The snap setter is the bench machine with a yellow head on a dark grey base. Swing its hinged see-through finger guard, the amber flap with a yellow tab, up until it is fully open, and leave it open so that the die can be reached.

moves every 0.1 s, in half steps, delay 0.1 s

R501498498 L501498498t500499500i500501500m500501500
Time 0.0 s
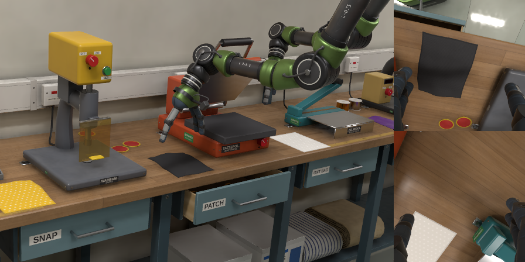C518 R579653853495600505524496597126t500425646i512574647m488574647e637581799 L500653719495600507428502431126t500575645i512426647m488426647e587589679

L495496496501498506500t500491500i500509500m500509500
L485492491500492513500t500488500i500512500m500512500
L471488482500484523500t500489500i500511500m500511500
L457484477500478533500t500489500i500511500m500511500
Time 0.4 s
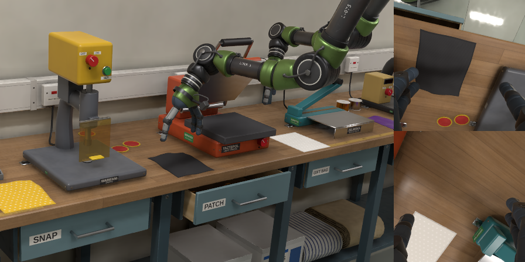C518 R579653853495600505524496597126t500425646i512574647m488574647e637580799 L499653718492599507430499429112t500565646i512436647m488436647e588589679

L448480472501472538500t500489500i500511500m500511500
L444478471502470542500t500489500i500511500m500511500
L447480474506466541500t500489500i500511500m500511500
L456484476510462536500t500489500i500511500m500511500
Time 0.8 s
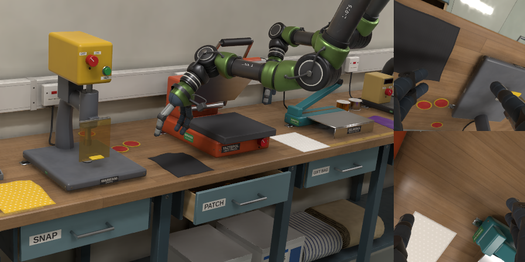C518 R579653853495600505524496597126t500425646i512574647m488574647e637580799 L490650714470595505443486419085t500552646i512449647m488449647e588589678

L468488483516452525500t500489500i500511500m500511500
L483492489523440513500t500489500i500511500m500511500
L494496495535424504500t500489500i500512500m500512500
L500498497544410499500i500507500m500507500
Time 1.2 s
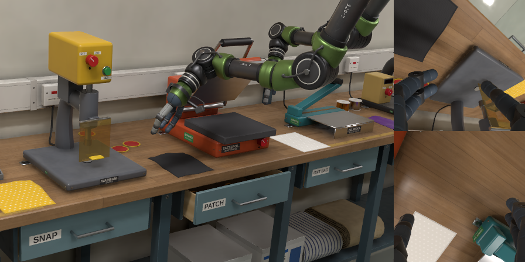C518 R579653853495600505524496597126t500425646i512574647m488574647e637580799 L484648712457590503469489406059t500538646i512463647m488463647e587588679

L501498498551396497500t500490498i500507499m500507499
L501498498554388496500t500496500i500504500m500504500
L501498498555384495500t500491498i500508499m500508499
L501498496556382493500t500481494i500515496m500515496
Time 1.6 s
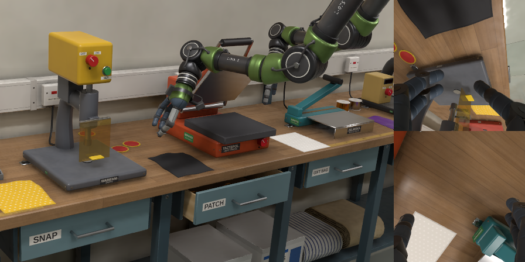C518 R579653853495600505524496597126t500425646i512574647m488574647e637580799 L484648712455589504525517405041t500529645i512471647m488471647e580585682

L501496498558382494500t500495499i500504499m500504499
L502498497558382494500t500507502i500496501m500496501
L501496498558382494500
L502498497558382494500
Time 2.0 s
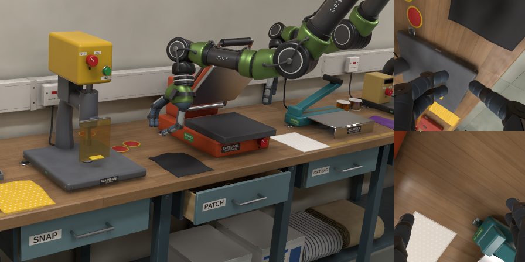C518 R579653853495600505524496597126t500425646i512574647m488574647e637580799 L484648712455589503577540450032t500524644i512475646m488475646e574582681

L501498496559380495500
L502500497559380495500
L502498497561380494500
L504498498561382494500
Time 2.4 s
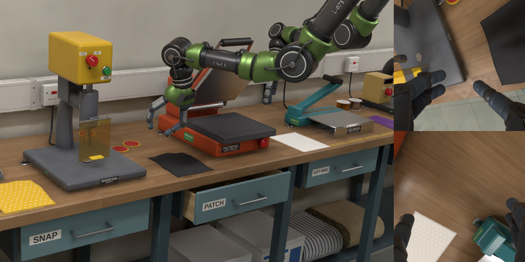C518 R579653853495600505524496597126t500425646i512574647m488574647e637580799 L484648712456590502588543522038t500528645i512473646m488473646e574584677

L502498497559384495500
L504498498556386496500
L503498500552394498500
L503498500548406497500
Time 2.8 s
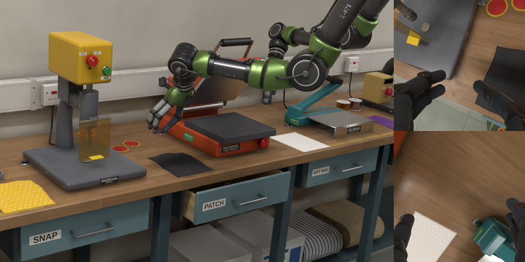C518 R579653853495600505524496597126t500425646i512574647m488574647e637580799 L484648712456590502553524581039t500528645i512473646m488473646e581587671

L496496495538424504500
L486494492526440515500
L471490485513454528500
L458486480506464538500
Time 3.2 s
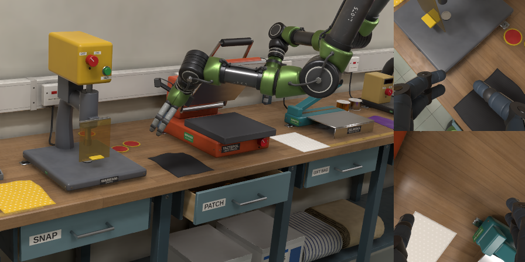C518 R579653853495600505524496597126t500425646i512574647m488574647e637580799 L483648711453588501513506599039t500528645i512473646m488473646e589590668

L448480475501472544500
L444480471496476548500
L447482474496480545500
L454484477495484539500
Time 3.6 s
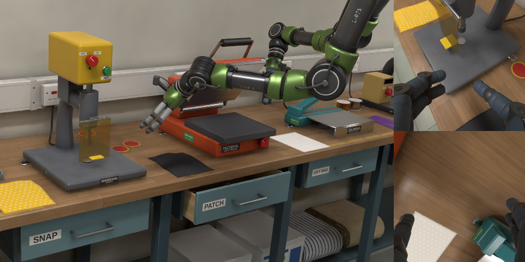C518 R579653853495600505524496597126t500425646i512574647m488574647e637580799 L474645707434575492495506600039t500528645i512473646m488473646e593592667

L469488484495490529500
hold
hold
L500498497500500503500
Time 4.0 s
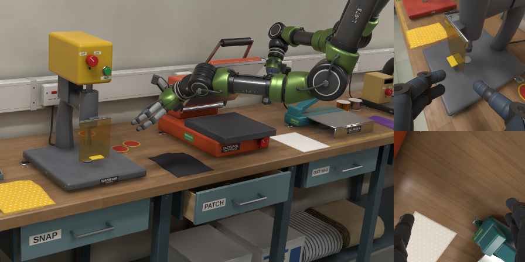C518 R579653853495600505524496597126t500425646i512574647m488574647e637580799 L468643705424564487489507599039t500528645i512473646m488473646e594592668

hold
hold
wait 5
L494506498
L483516499
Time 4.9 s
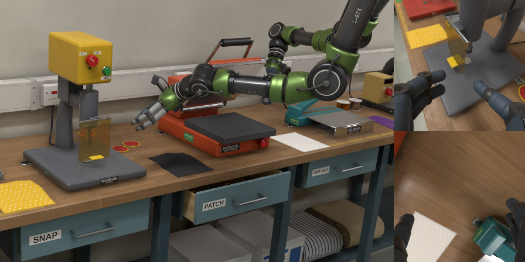C518 R579653853495600505524496597126t500425646i512574647m488574647e637580799 L468643705424563487489507599039t500528645i512473646m488473646e594592667

L463536502
L446552501
L433562498
L428564492
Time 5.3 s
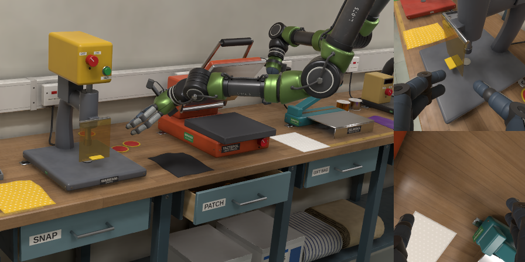C518 R580653853495600505524496597126t500425646i512574647m488574647e637580799 L463647705424563487489507599039t500528645i512473646m488473646e588590669

L429556483
L437544474
L447528467
L457516461
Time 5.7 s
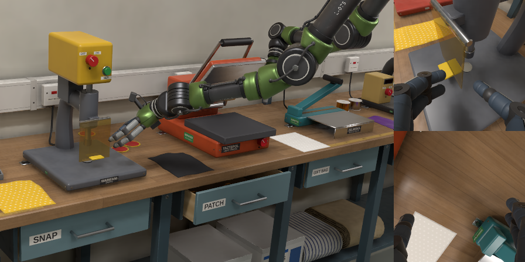C518 R579653853495600505524496597126t500425646i512574647m488574647e637580799 L452657704423563487489507599039t500528645i512473646m488473646e572583672

L474506459494504501500
L490500457488510499500
L505494461477518497500
L513490464470524497500
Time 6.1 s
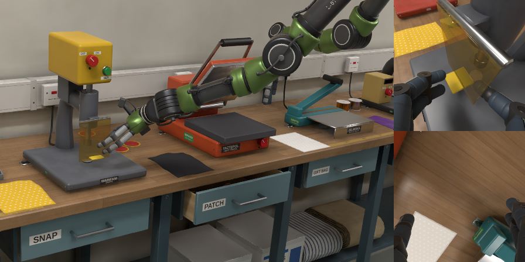C518 R579653853495600505524496597126t500425646i512574647m488574647e637581799 L446660697423563487491509599039t500528645i512473646m488473646e563578672

L519486466462528496500
L520484468461530495500
L519478469460530496500
L521476470460530496500
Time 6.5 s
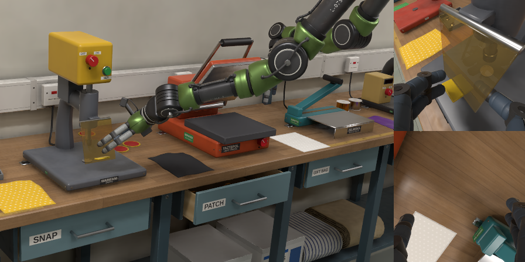C518 R579653853495600505524496597126t500425646i512574647m488574647e637580799 L448658692422562487505528596039t500529645i512473646m488473646e567581669

L518470474460530496500
L520468475461530495500
L516464477461530495500
L517462478461530495500
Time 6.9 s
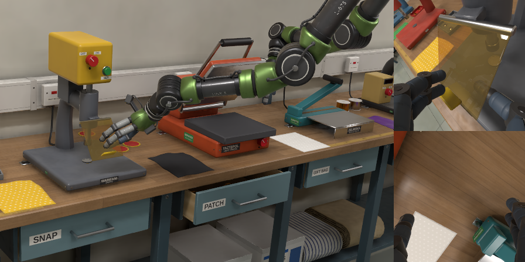C518 R579653853495600505524496597126t500425646i512574647m488574647e637580799 L450654688421560486522548585039t500529645i512473646m488473646e572584667

L515458481460530496500
L515454484460530496500
L511450489458530495500
L511448493458528495500
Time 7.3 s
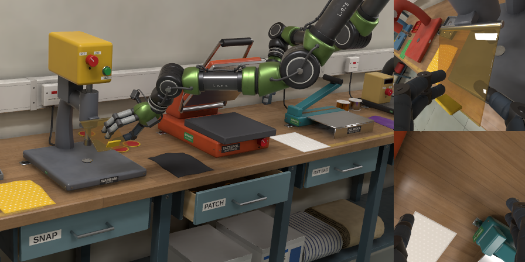C518 R579653853495600505524496597126t500425646i512574647m488574647e637580799 L453648685420559486536564567039t500529645i512473646m488473646e575585667

L507446498461528495500
L506450499462526496500
L502456501470522497500
L500462503474518498500t500499500
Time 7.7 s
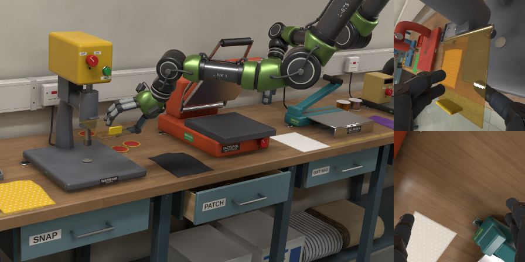C518 R579653853495600505524496597126t500425646i512574647m488574647e637580799 L454640684420558486547576545039t500529645i512473646m488473646e575586668

L500472503481514498500
L502480501486510499500
hold
hold
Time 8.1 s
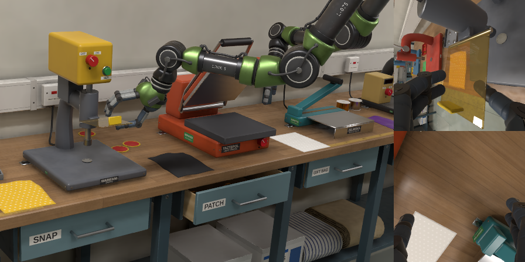C518 R579653853495600505524496597126t500425646i512574647m488574647e637580799 L454635685419557486552580530039t500529645i512473646m488473646e575585669

hold
hold
L511500506t500508500i500491500m500491500
L520504513t500519500i500483500m500483500
L543510526t500528499i500476500m500476500
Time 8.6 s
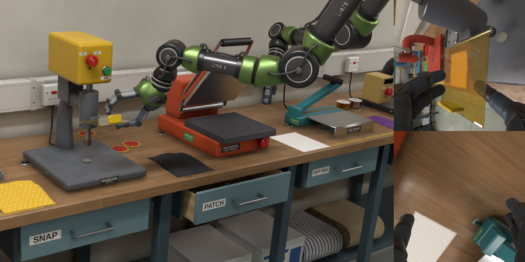C518 R579653853495600505524496597126t500425646i512574647m488574647e637580799 L454634685419557486552581528043t500531646i512471646m488471646e575585669

L563512536t500527499i500473500m500473500
L584512542t500523500i500475500m500475500
L596510542t500517500i500481500m500481500
L600508537t500510501i500487500m500487500
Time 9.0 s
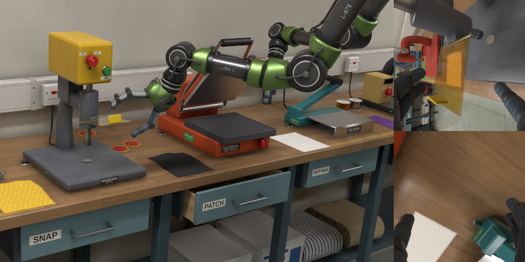C518 R579653853495600505524496597126t500425646i512574647m488574647e637580799 L462636690419557486552581528105t500563645i512440647m488440647e582588670

L595504531t500507500i500492500m500492500
L575502521t500503500
L554500512i500499500m500499500
L532500505
